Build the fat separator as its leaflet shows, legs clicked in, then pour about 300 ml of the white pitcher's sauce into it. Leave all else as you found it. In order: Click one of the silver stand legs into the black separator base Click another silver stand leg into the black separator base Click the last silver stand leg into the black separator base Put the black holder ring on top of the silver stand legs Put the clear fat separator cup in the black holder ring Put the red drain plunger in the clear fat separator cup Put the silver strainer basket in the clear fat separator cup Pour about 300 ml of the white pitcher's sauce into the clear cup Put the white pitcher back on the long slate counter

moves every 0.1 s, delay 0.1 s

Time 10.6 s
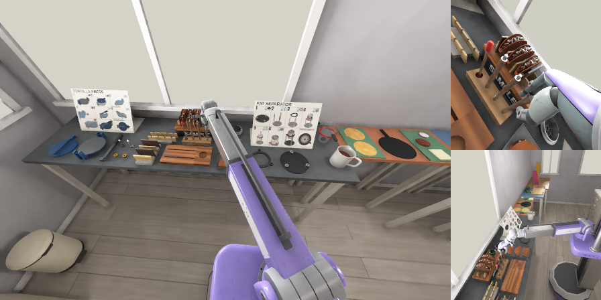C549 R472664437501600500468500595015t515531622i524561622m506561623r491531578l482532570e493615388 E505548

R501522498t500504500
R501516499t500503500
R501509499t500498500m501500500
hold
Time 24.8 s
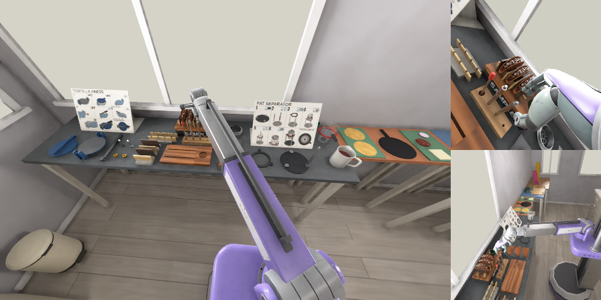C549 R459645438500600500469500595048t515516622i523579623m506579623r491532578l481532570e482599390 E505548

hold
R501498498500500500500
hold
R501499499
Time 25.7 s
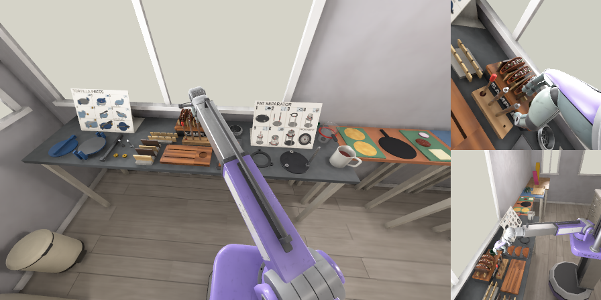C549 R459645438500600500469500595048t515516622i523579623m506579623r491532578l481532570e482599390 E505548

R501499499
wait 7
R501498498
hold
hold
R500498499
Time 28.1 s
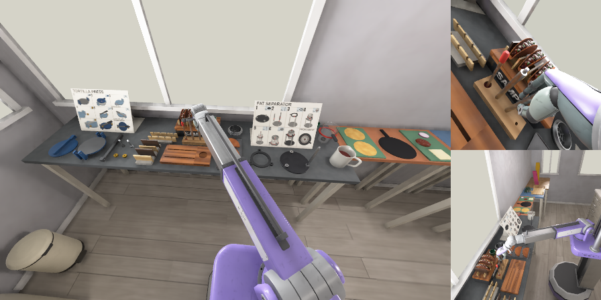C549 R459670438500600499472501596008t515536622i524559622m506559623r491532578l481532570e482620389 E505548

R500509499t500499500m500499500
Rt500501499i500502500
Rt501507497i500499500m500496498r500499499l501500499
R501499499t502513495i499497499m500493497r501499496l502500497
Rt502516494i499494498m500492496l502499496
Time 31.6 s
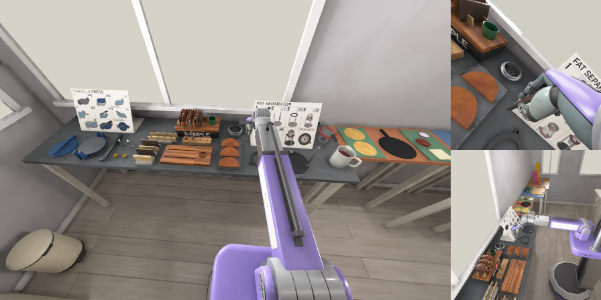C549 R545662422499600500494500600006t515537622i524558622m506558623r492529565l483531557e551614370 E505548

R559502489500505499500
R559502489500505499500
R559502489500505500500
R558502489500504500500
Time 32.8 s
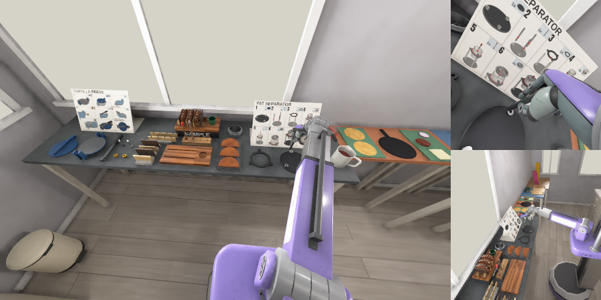C549 R610666412499600499509501600006t515537622i524558622m506558623r492529565l483531557e601617361 E505548

hold
hold
hold
hold
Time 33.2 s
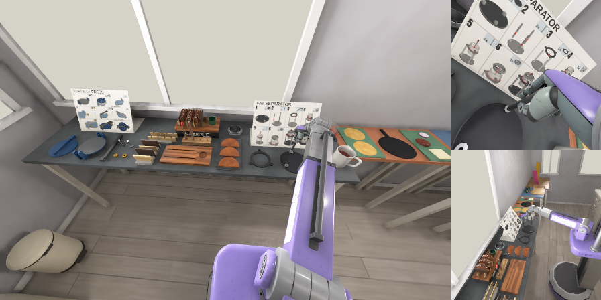C549 R611666412500600499509501600006t515537622i524558622m506558623r492529565l483531557e602617361 E505548

hold
R499499500
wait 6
R502504501
R504509503
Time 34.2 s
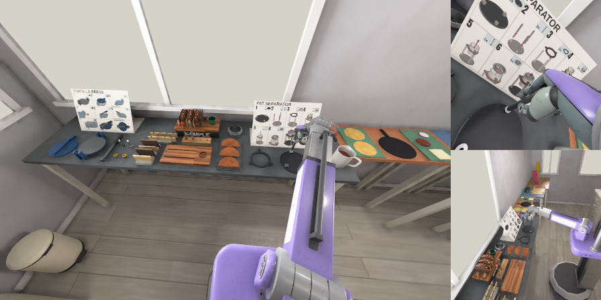C549 R610666412500600499509501600006t515537622i524558622m506558623r492529565l483531557e602617362 E505548

R505510504
R504508503
R503506502
R502504501
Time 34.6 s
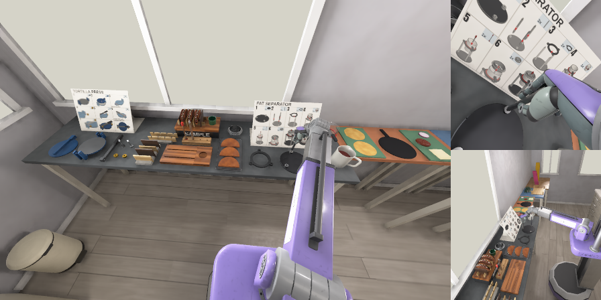C549 R612670414500600499509501600006t515537622i524558622m506558623r492529565l483531557e603621363 E505548

R501503500
R500503499
R500503499
R500503499
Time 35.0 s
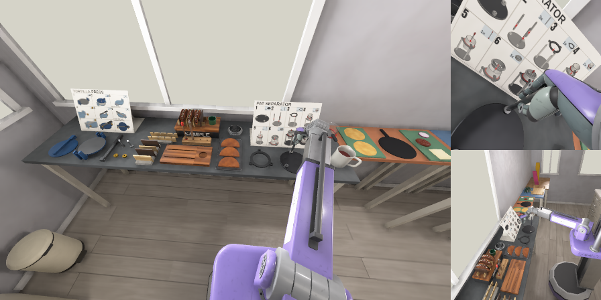C549 R612672414500600499509501600006t515537622i524558622m506558623r492529565l483531557e603622364 E505548

hold
R500500499
hold
hold
R500502499t500510496i499497499m500493497r500500499l501500502
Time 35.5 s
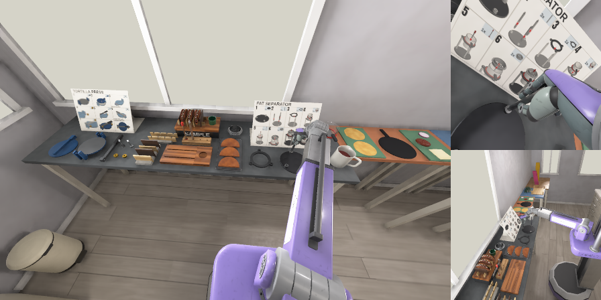C549 R612673414500600499509501600006t515537622i524558622m506558623r492529565l483531557e603623364 E505548

R500506499t501513495i499496499m500491496l501500501
R500508499t501513494r500500498
R500507499t501515495i499494499m500490496
R499507499
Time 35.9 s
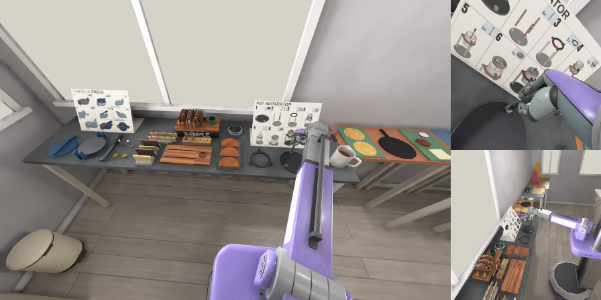C549 R612675414500600499509501600005t515538621i523557622m506558623r492529565l483531557e603625364 E505548

R499506499l501500500
R499502499
R499498499
R499497499
R499495499
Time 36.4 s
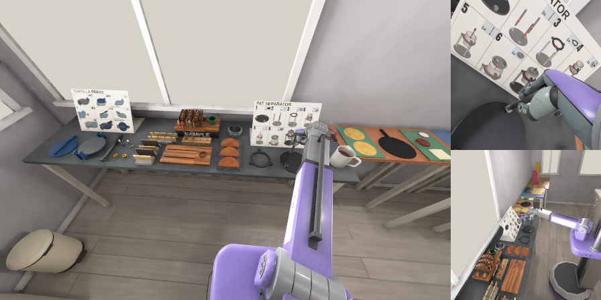C549 R612674414500600499509501600005t515538622i523557622m507558623r492529565l483531557e603624364 E505548

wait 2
R499497499t500511495i499497499m499492496
Rt500504499i500499500m500497499r500500499l500501500
Rt500499500i500501500m500501500r500501500l500500501
R499495499r500500501l500499500
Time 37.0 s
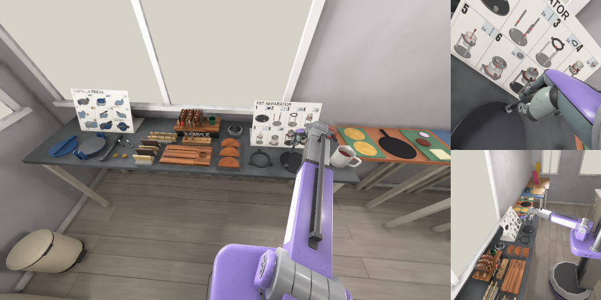C549 R611670415500600499511501599007t515536623i524558622m507559624r492529565l483531556e601620365 E505548

R499483499t500499500i500501500m500501500r500499500l500499500
R500469499i500501500m500500499r500500499
R500457499t500497499i500503500m500502499r500500499
R499451499501500500500t500494499i500506501m500505499r500500503l500501504
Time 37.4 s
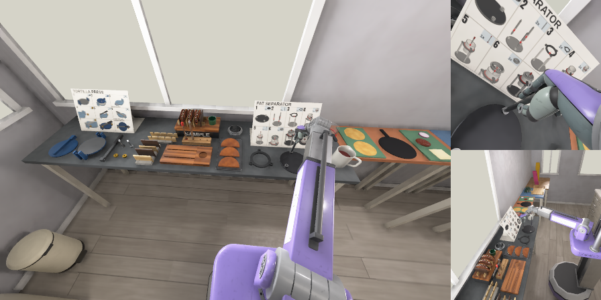C549 R612663414500600499509501600010t515535623i524559622m507562624r492529565l483530556e603615363 E505548

R491452500504500499500t500492500i500509501m499509499l500500505
R481456501509501497500t500490500i500511501m499510499r499501509l500501510
R465467503514501496500t500489500i500512500m500510500l500501506
R452477504517501496500t500489500i500512500m500509500l500501504
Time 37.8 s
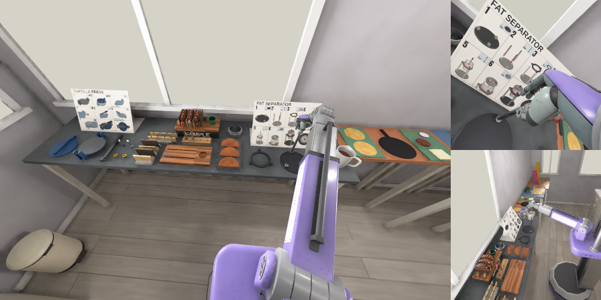C549 R605646415503599510510489599032t515524622i524571623m506573623r492529573l482531565e595603359 E505548

R443486505518501497500t500492500r500501503l500501502
R440491506518501499500t500495500m500504500r500501503l500501502
R441496506516501501500l500501502
R441498507513500502500r500501502l500501505
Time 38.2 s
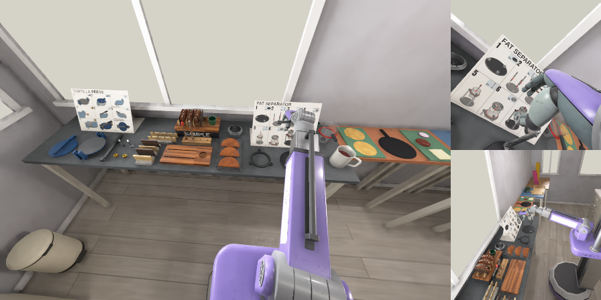C549 R582642418506594533511467594047t515517622i524579623m506579623r492530576l482532567e574608351 E505548

R441499508510500503500
R441500508506501504500
R440501508504501505500l500500501
R441501508502500505500
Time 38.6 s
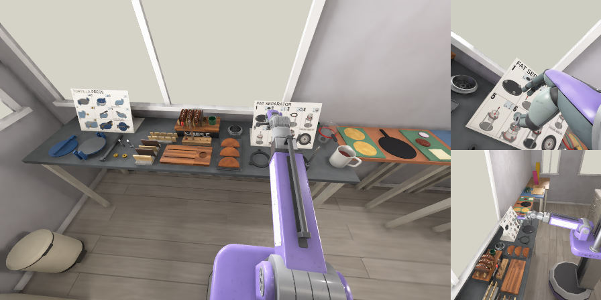C549 R557642422502591542514458590048t515516622i524579623m506579623r492531578l482532570e555611350 E505548

R442501509501500506500
R442502509500500506500
R442503509500501505500
R442503509500501505500
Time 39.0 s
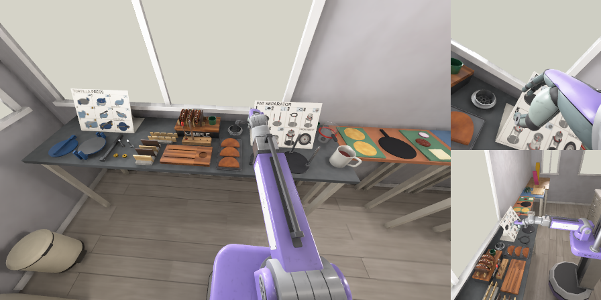C549 R533643426496590542518459589048t515516622i524579623m506579623r492531578l482532570e537612354 E505548

R442503508500501505500
R443502508500500505500
R442502509500500505500
R441502509500500505500
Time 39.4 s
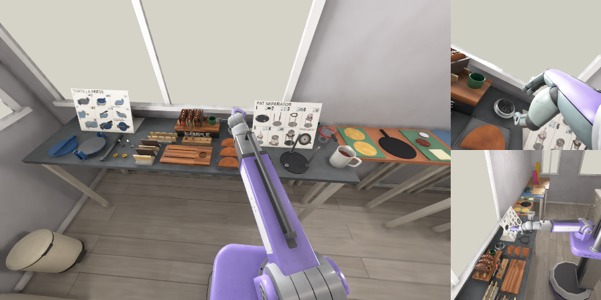C549 R509644429491590542522460589048t515516622i524579623m506579623r492531578l482532570e518613358 E505548

R442502509499501505500
R443501509496501504500
R443500510493501502500
R442499510490500500500
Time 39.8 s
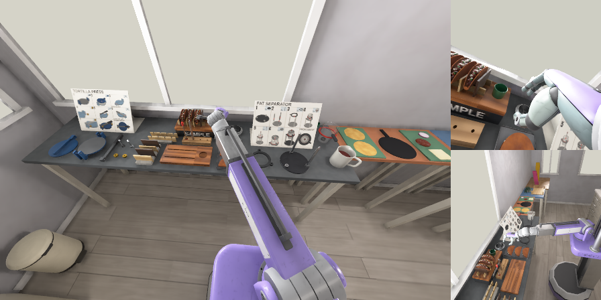C549 R485645433487592538525466591048t515516622i524579623m506579623r492531578l482532570e498612365 E505548

R441499511487500498500
R441498511484501497500
R442497511482501495500
R445497511482501494500
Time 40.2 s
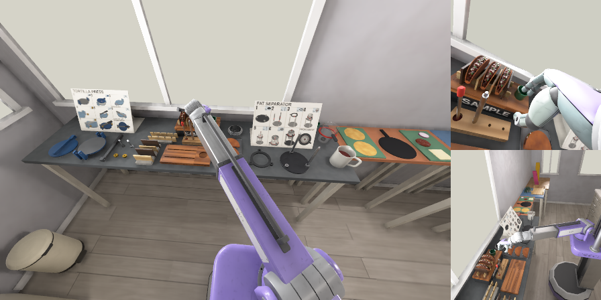C549 R461646436492598518525485596048t515516622i524579623m506579623r492531578l482532570e474604378 E505548

R454498509484500494500
R465499507488500495500
R482499503493500497500
R494498500
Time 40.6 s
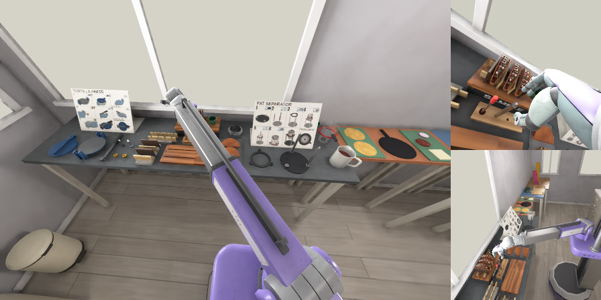C549 R446646439500600500525500597048t515516622i524579623m506579623r492531578l482532570e457599390 E505548

hold
hold
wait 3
R502499499
hold
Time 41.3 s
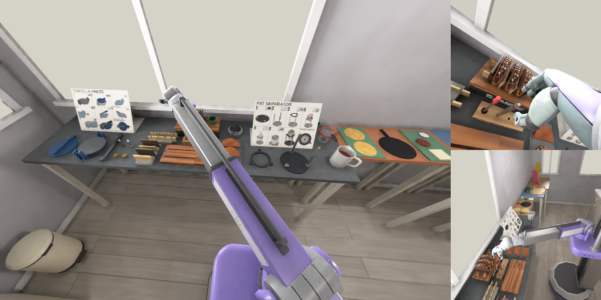C549 R446645438500600500525500597048t515516622i524579623m506579623r492531578l482532570e457599390 E505548

R502498499
hold
hold
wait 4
R501510499t500503500i500497500m500496500
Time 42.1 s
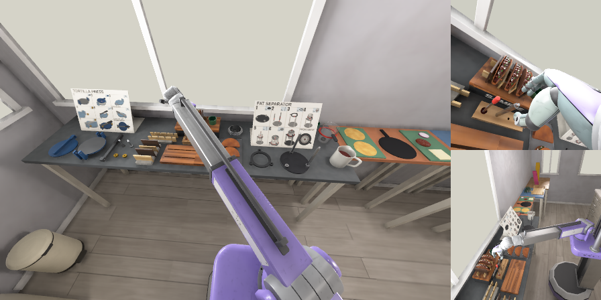C549 R446645439500600500525500597048t515516622i524579623m506579623r492531578l482532570e457599390 E505548

R501521499t500506500i500494500m500493500
R501527499t500510500i500491500m500490500
R501528499t500509500i500489500m500489500
R501529499500499500500t500510500i500489500m500489500
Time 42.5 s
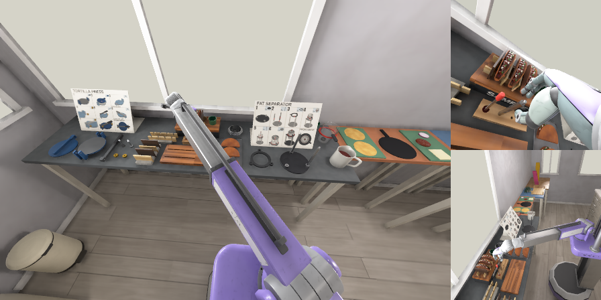C549 R446656439500600500525500597030t515524622i524570623m506569623r492531578l482532570e457608390 E505548

R502528499t500510500i500489499m500489500
R502527499t500511500i500493499m500495500
R501526499t500504500i500495499m500495500
R501522499t500504500
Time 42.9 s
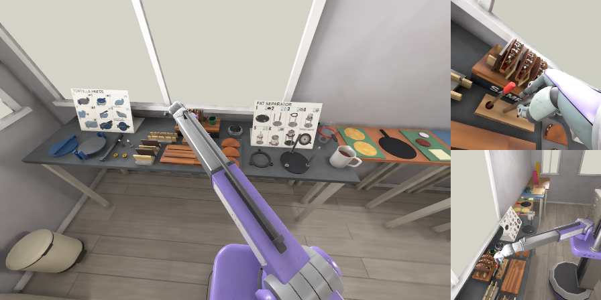C549 R447668439500600500524500597010t515535622i524560622m506560623r492531578l482532570e457618390 E505548

R501516499t500502498i499500500m500497499
R501509499t501508497i499498500m500496498r500499497l501500498
Rt502511495i499495499m499495497r500499496l502499496
Rt501511496i499494499r500499496
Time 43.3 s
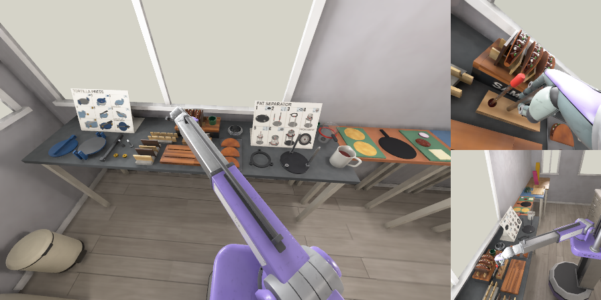C549 R447672439500600500524500597006t515536621i523559622m506557622r492531576l482532568e457622390 E505548

Rt501512495i499494498m499495498r500499496l502499496
Rt501513495i499493498m500495498r500499496l501499496
Rr500499496l501499496
Rr500499496l501499496
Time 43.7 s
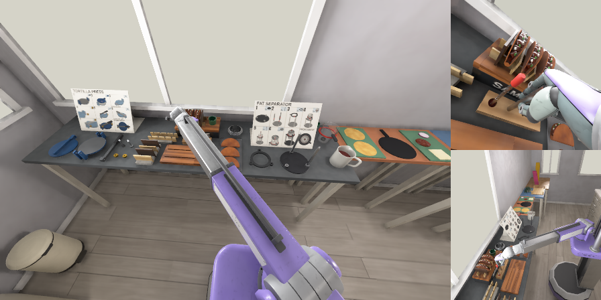C549 R446672439500600500524500597005t515537621i523558622m506556622r492530572l483530563e457622390 E505548

Rr500499496l501500497
Ri499493498m500496499r500499496l501500497
Rr500499496
R501500499500500500500r500499496l500500498
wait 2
R500492500t501510496m500497498r500501498l500501499
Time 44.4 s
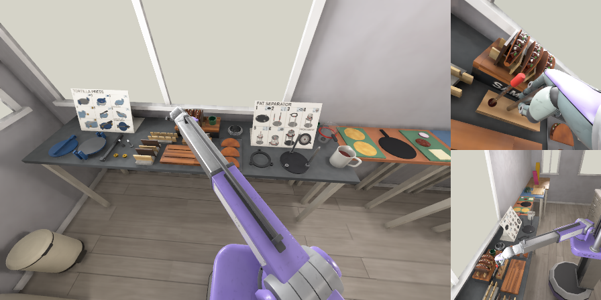C549 R447672439500600500524500597005t515537621i524558622m506556622r492528566l483530558e457622390 E505548

R502485499t501509497i499494498m500498499
R509478496t501508498i499495499r499501498
R519476492500499500500t501507498i499496499r499501498
R533477487500498500500m500498499
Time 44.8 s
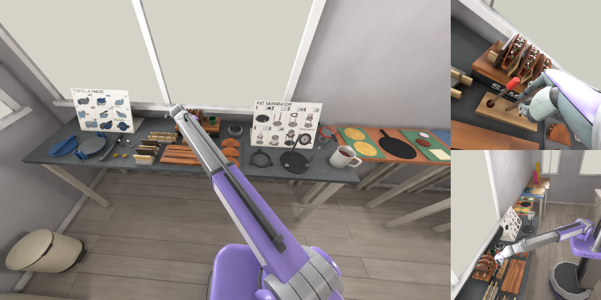C549 R449667438500600500524500597006t515537621i524558622m506556622r492529565l483531556e461616388 E505548

R545480484500498500500t501506498
R553485482500498500500l501500501
R555489481500497500500
R555493480500496500500t501506498l501500502
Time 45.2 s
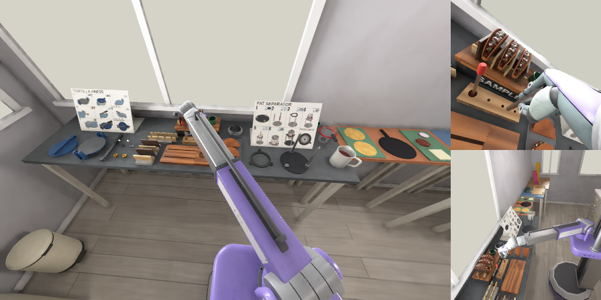C549 R466660432500600500521500598006t514536622i524558622m506557622r492529564l483531556e479611381 E505548

R554496480500497500500i499496499m500498500
R555498481500497499500t502505498
R555500481499496499500
R555501481499496500500r500500499
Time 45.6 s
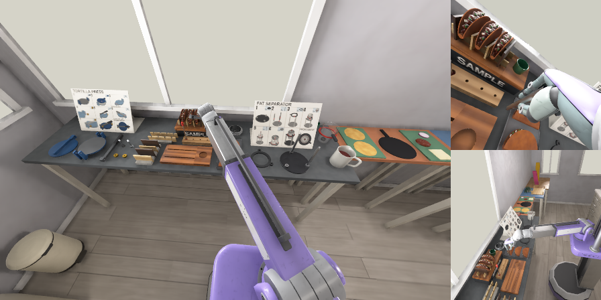C549 R488659425500600500516500599006t515536622i524558622m506556623r492529565l483531557e500611373 E505548

R555501480500496500500
R555502480500496500500
R554502480500496500500
R555503480500496500500
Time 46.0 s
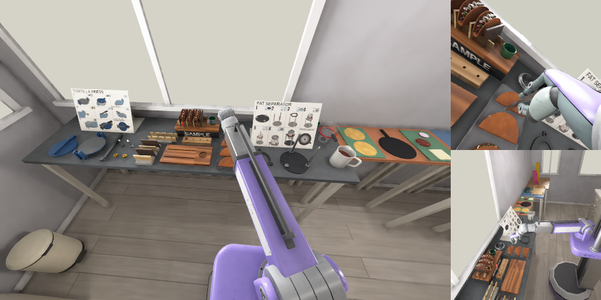C549 R510660417500600500510500599006t515536622i524558622m506556623r492529565l483531557e521613364 E505548

R554503479500496499500
R555503479499496499500
R555503479499496499500
R554503479500496500500
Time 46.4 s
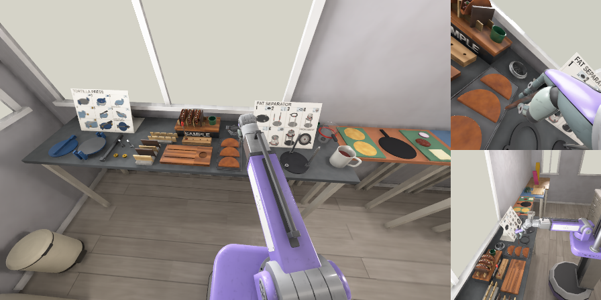C549 R532662410500600500504500600006t515536622i524558622m506556623r492529565l483531557e540614356 E505548

R554503478500496500500
R553503478500496500500
R554503477499496499500
R554502477499496499500
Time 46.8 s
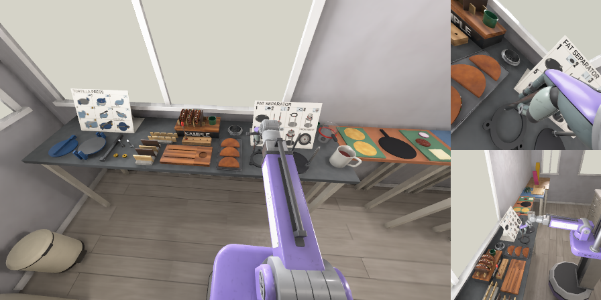C549 R554663402500600500498500600006t515536622i524558622m506556623r492529565l483531557e559616348 E505548

R553502476500497500500
R553501476500497500500
R553501476500497500500
R551501477499497499500
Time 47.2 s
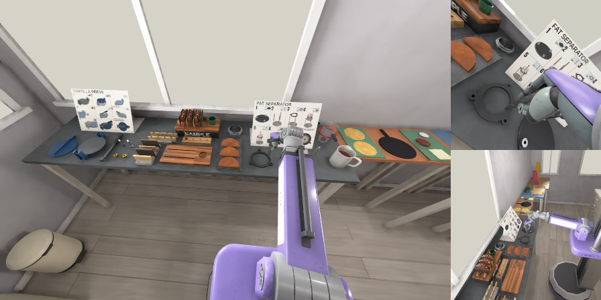C549 R575664392500600500493500600006t515536622i524558622m506556623r492529565l483531557e577616340 E505548

R550502477499498499500
R541502481
R531502486500499500500
R516501492
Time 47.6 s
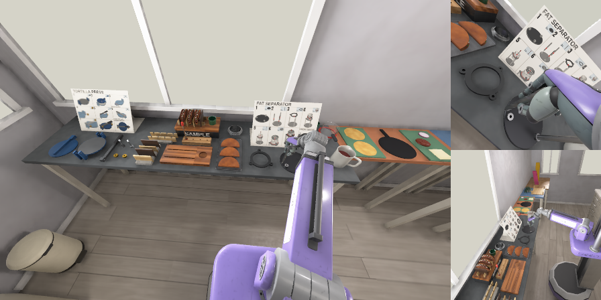C549 R594665385500600500490500600006t515536622i524558622m506556623r492529565l483531557e591617334 E505548

R506500497
hold
hold
hold
hold
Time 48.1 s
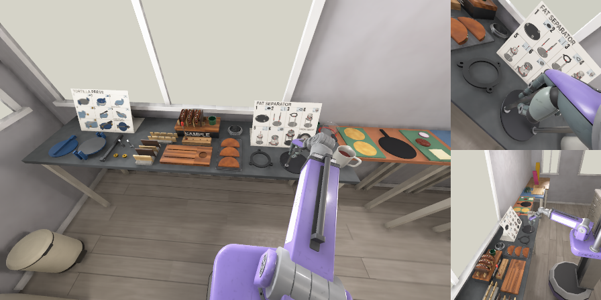C549 R596666383500600500490500599006t515536622i524558622m506556623r492529565l483531557e592617334 E505548

hold
R499499500
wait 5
Rt500505498m500499499l501500502
hold
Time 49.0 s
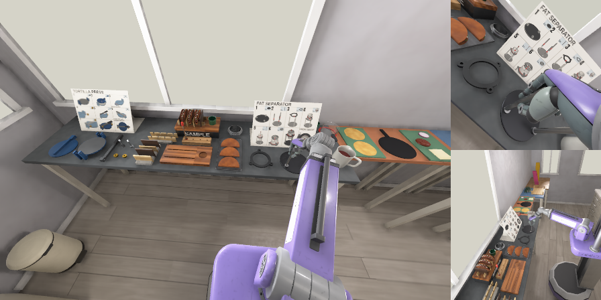C549 R596666384500600500490500599006t515536622i524558622m506556623r492529565l483531557e592617334 E505548

hold
R503504503500500498500
R505509506501500496500
R505510506
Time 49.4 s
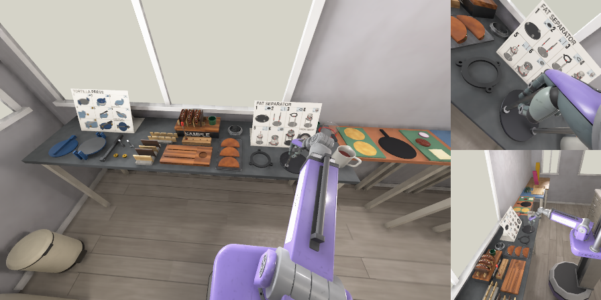C549 R597668385503600500490500599006t514536621i524558622m506556622r492529565l483531558e592619335 E505548

R504509503
R503507502
R502505501
R501504501
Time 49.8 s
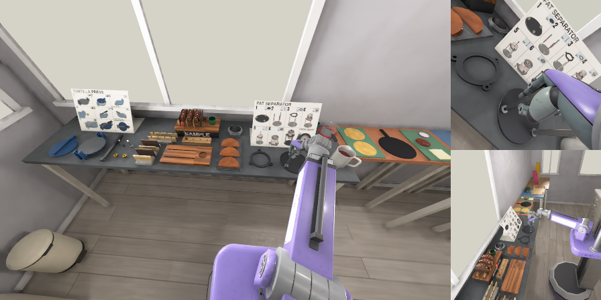C549 R598671386504600500490500599006t514536621i524558622m506556622r492529565l483531558e592622336 E505548

R500503500
R500504499
R500505499
hold
